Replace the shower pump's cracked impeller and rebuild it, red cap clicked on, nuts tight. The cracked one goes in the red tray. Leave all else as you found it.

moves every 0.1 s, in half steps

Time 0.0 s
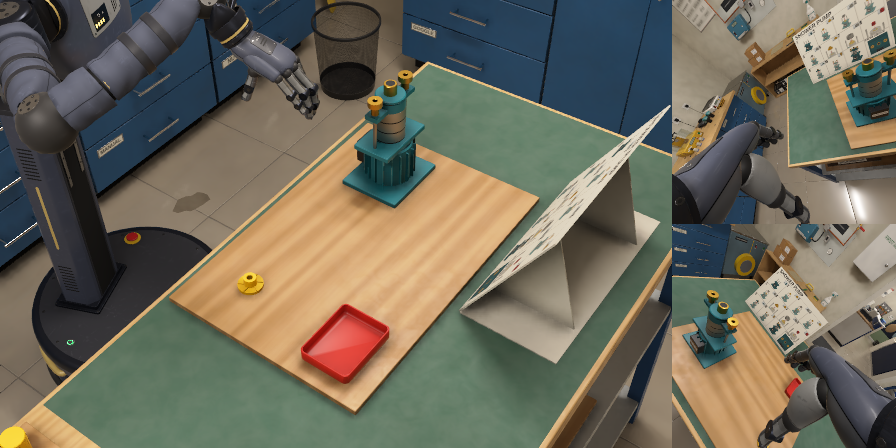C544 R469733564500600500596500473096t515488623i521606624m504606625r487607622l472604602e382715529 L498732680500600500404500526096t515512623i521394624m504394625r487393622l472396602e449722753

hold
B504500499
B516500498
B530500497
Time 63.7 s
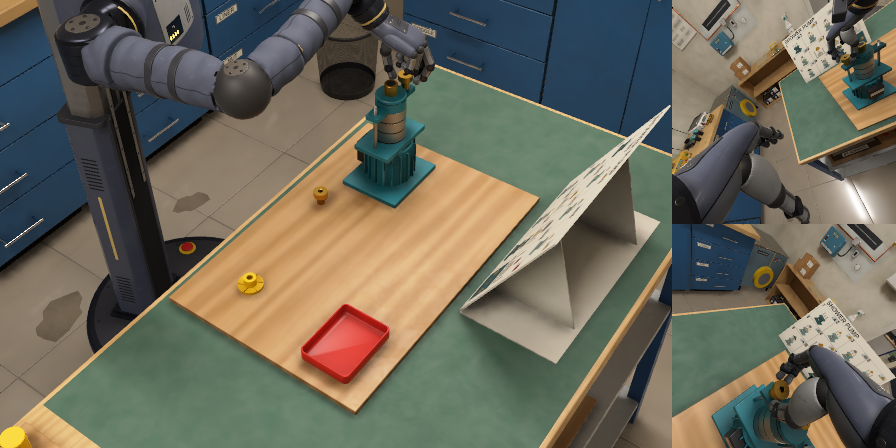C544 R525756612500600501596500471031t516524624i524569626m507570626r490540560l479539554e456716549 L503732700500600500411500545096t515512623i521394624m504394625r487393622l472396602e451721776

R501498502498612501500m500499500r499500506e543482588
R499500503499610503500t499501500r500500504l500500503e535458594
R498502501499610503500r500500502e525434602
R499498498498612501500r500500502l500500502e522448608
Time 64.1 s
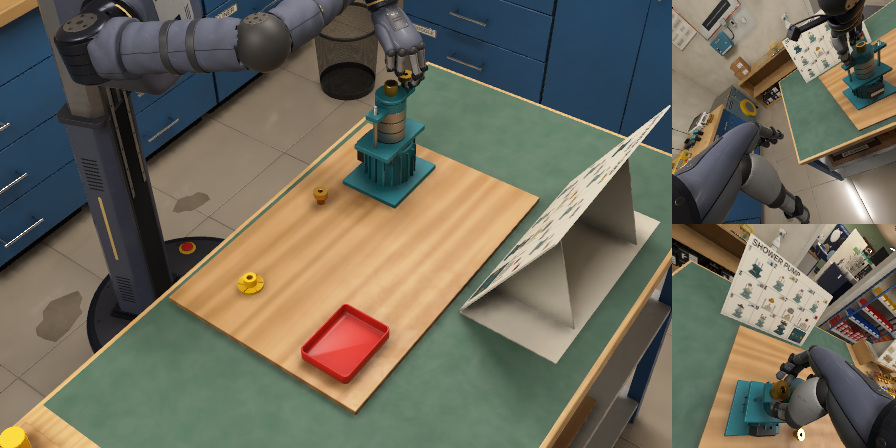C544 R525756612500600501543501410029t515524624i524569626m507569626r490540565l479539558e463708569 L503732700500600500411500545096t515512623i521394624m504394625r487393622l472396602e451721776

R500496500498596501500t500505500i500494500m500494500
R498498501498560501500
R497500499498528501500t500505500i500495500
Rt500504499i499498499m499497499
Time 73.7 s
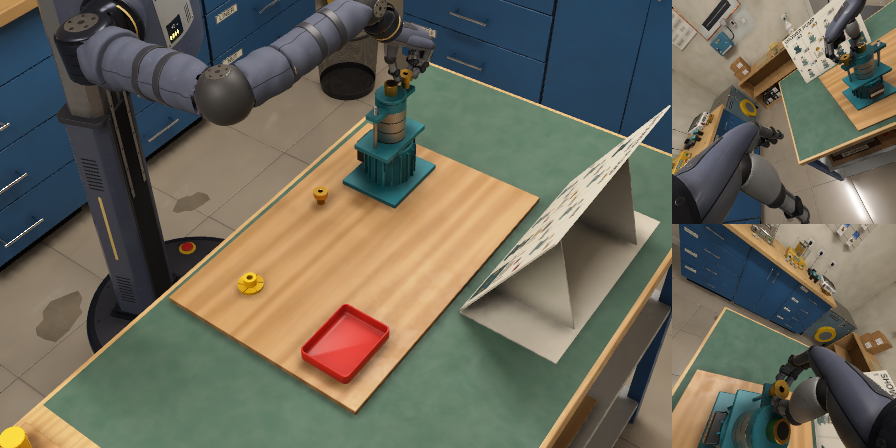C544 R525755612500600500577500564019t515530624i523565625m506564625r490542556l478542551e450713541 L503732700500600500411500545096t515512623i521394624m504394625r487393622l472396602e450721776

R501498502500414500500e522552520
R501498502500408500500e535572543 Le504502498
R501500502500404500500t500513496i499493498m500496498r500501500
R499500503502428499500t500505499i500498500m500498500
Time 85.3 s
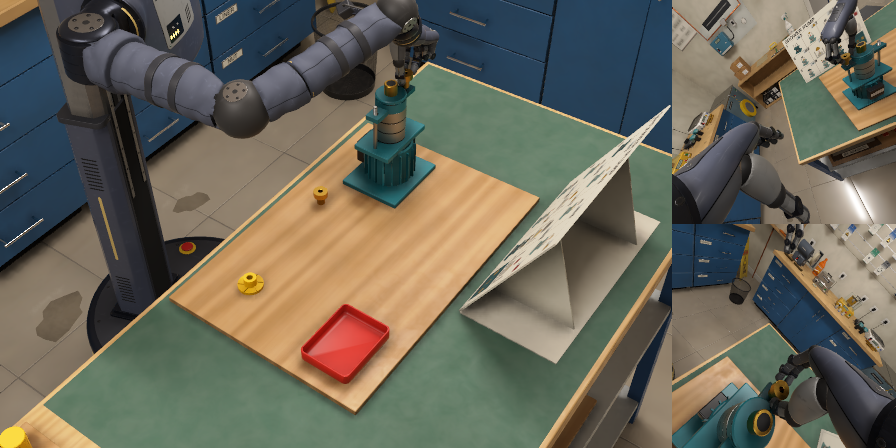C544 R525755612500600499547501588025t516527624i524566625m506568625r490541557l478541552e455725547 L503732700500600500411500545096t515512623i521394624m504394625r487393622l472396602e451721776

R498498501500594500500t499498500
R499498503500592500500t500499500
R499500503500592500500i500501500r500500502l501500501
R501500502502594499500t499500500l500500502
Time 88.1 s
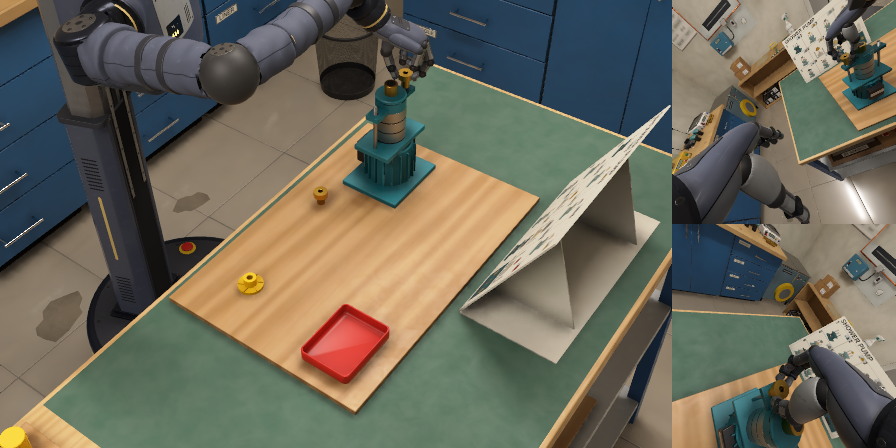C544 R525755612500600499599500514020t516530624i524565625m506564625r490541557l479541552e452707546 L503732700500600500411500545096t515512623i521394624m504394625r487393622l472396602e451721776

R501500502503406501500
R501500502502412499500r500501499l500501499
R501500502502414499500
R501500502502414499500
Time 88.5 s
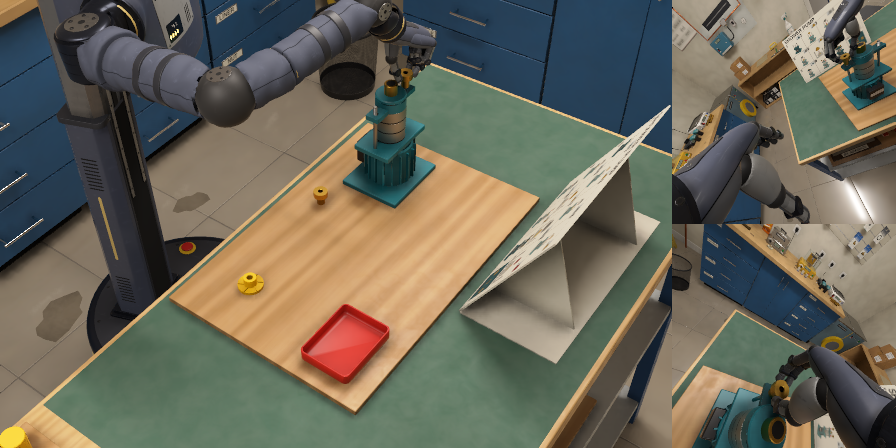C544 R525755612500600500569500572020t515530624i524565625m506564625r490542556l478542551e450714541 L503732700500600500411500545096t515512623i521394624m504394625r487393622l472396602e450721776

R501498502500410500500r500502499e531568534
R501500502500404500500t501515496r500501500e541570558
R499500503500420500500t500507498i500496499m500497499
R499500503500450500500t499500500i500501500m500501500r500499500
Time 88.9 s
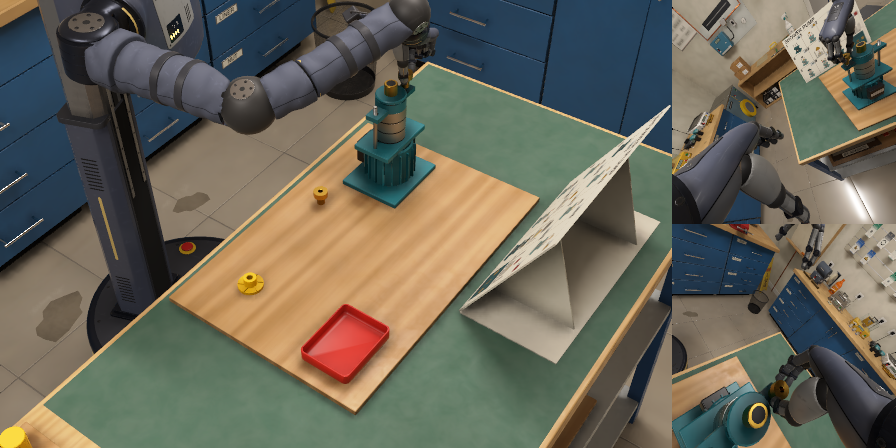C544 R525755612500600500515500599021t516529624i524564625m506564625r490542556l478542551e457725551 L503732700500600500411500545096t515512623i521394624m504394625r487393622l472396602e450721776

R498500501498502501500t500499500i500502500m500502500r500499500
R498500501498562501500t500498500i500503500m500504500
R497500499497592499500i500503500
R497500499499596498500
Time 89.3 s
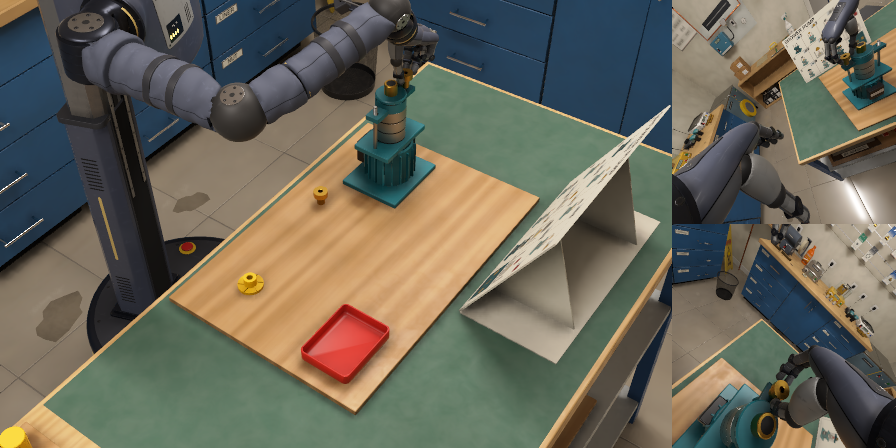C544 R525755612500600499557501582027t515526624i524568625m506567625r490542556l478542551e454725545 L503732700500600500411500545096t515512623i521394624m504394625r487393622l472396602e450721776

R500498500502592499500r500499502l500499501e477468469
R501500502502590499500r500499504l500499504e493472490
R501500502500592500500t500499500m500501500r500499503l500499503
R500500500500598500500r500500506l501499505
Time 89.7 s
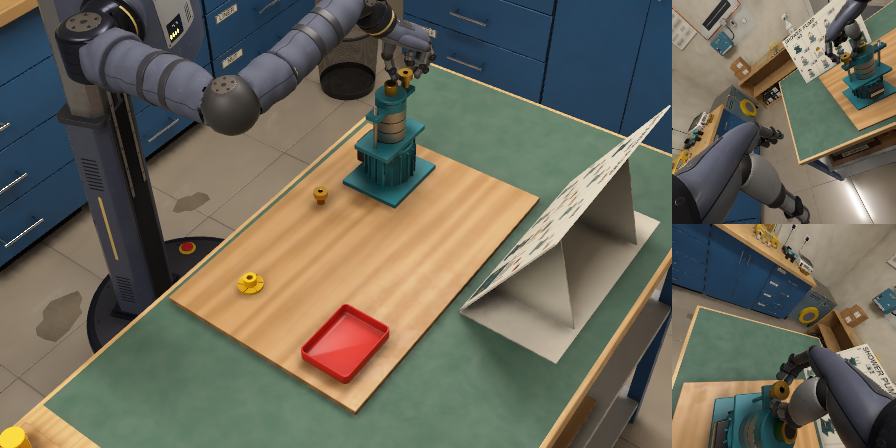C544 R525755612500600500596500527028t515526624i524568625m506568625r490540560l478540554e451719542 L503732700500600500411500545096t515512623i521394624m504394625r487393622l472396602e450721776

R500500500500604500500
R501498502498610501500r500500504l501499504
R501500502498610501500l500500502e545476583
R501500502498610501500r500500502l500500502
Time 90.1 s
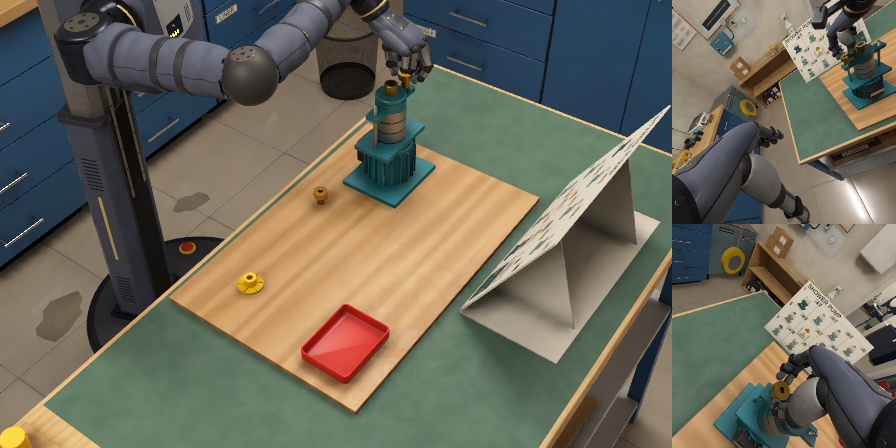C544 R525755612500600501586500449028t515525624i524568625m506569625r490540565l479539558e459714554 L503732700500600500411500545096t515512623i521394624m504394625r487393622l472396602e450721776

R498500501498610501500t500501500i500498500e533462595
R497500499498584501500t500504500i500495500m500496500e520450579
R499496498498548501500e507458548
R499498498499490503500t500501500i500496500m500496501
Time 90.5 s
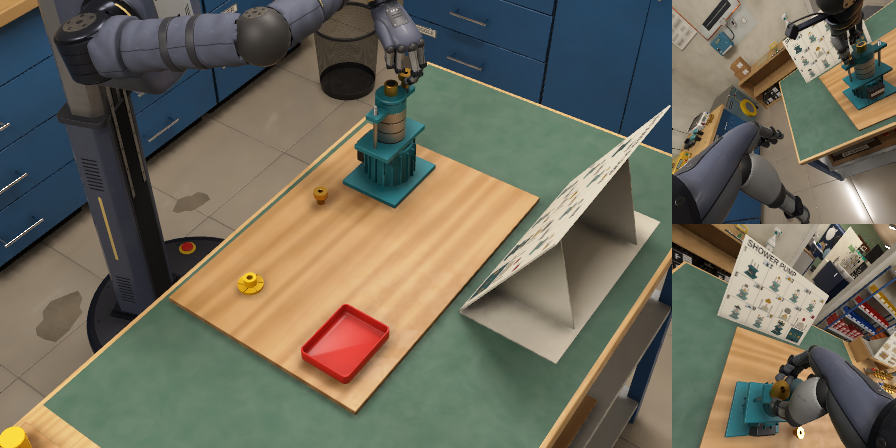C544 R525755613501600500551500414023t515527624i524565626m506566625r490540566l479539559e463706570 L503732701500600500411500545096t515512623i521394624m504394625r487393622l472396602e451721776

R499498498499430503500t500501500i500499500m500501500
R498500496500398500500t500507498i499496499m500498499r500500499l500500499
R496500497502392499500t501514496i499493498m500494497r500500497l500500497
R497500499500392500500t501517495i499492497m499493497
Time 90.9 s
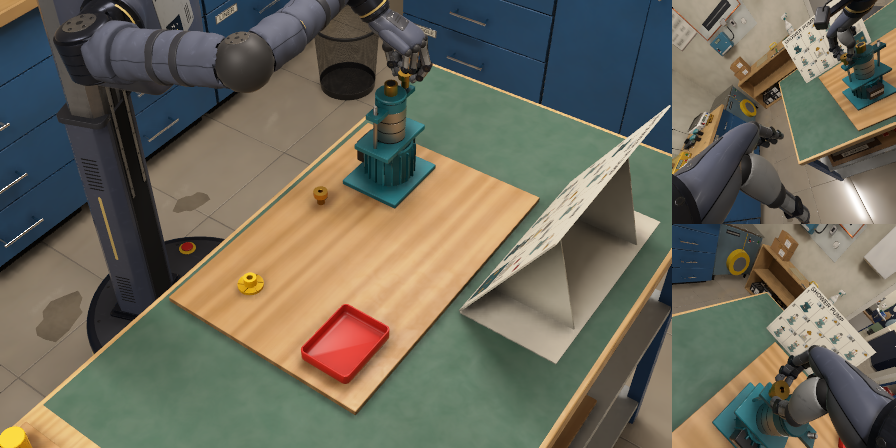C544 R525755612500600500596500471020t517529624i524564625m507565625r490541564l479540557e457707554 L503732700500600500411500545096t515512623i521394624m504394625r487393622l472396602e451721776

R500498500500390500500t500515496r500500497l501501497e459526424
R500498500502394499500t499515496i499491498m500493498r500500497l501501498
R501498497502404499500i499492498l501501498
R501498497503408501500r499500497l500500498
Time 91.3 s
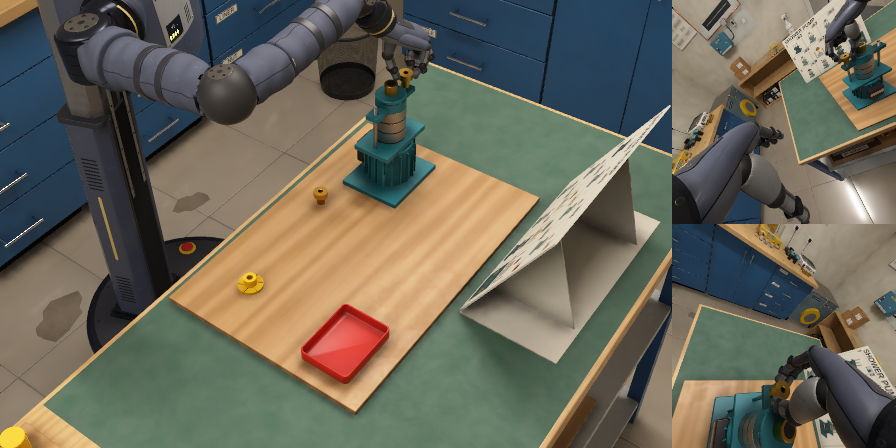C544 R525755612500600499589501545019t515530624i524562625m507565625r491541561l479541555e451713542 L503732700500600500411500545096t515512623i521394624m504394625r487393622l472396602e450721776

R502500499503410501500
R502500499502412499500m499492497r500501497l500500498
R500500500502410499500
R500500500501408502500t501515496r500501498l500501498e537546555
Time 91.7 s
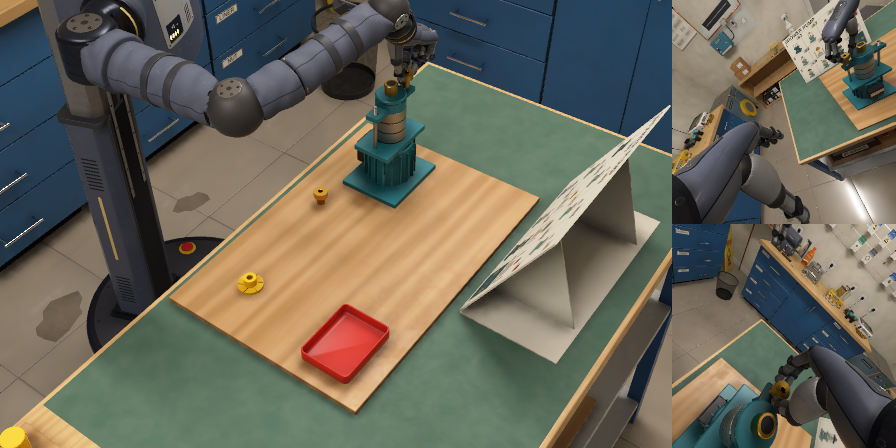C544 R525754612501600499541500591019t515530624i524562625m506565625r490541558l479541552e453722544 L503732700500600500411500545096t515512623i521394624m504394625r487393622l472396602e450721776

R501500502501422502500
R501502502501448502500
R500496500500474500500r500501499
R498492501
